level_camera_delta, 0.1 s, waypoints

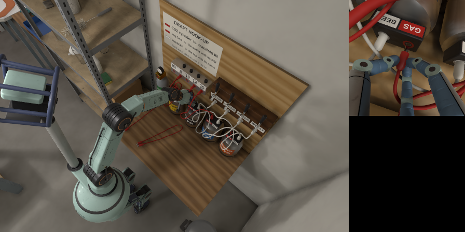R 114 1174 788, 57 74 36, -51 -3 86, 6, tips 0 -23 145, 6 2 147, -4 2 147. Base. Camera 1444, 0 87 49, 100 0 0

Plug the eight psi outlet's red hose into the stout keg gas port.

R501508500500501501531t500528485i462479461m536479462 B500500500
